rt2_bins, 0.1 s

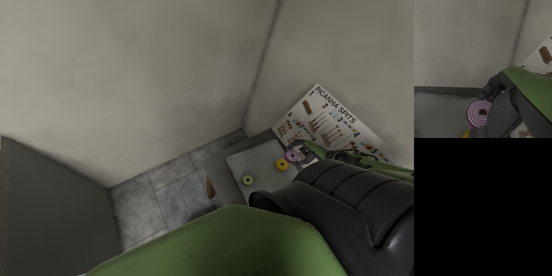R 258 -488 124, 21 44 -87, 96 -26 10, 48, tips 16 16 124, 24 77 126, 6 80 125, -10 41 57. Base. Camera 111 -27 834, 46 -20 -87, -40 -92 0

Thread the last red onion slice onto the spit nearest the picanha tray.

0 141 132 142 127 125 142 167 128 128 128 128 128 128 128 128 128 128 128 128 128 128 128
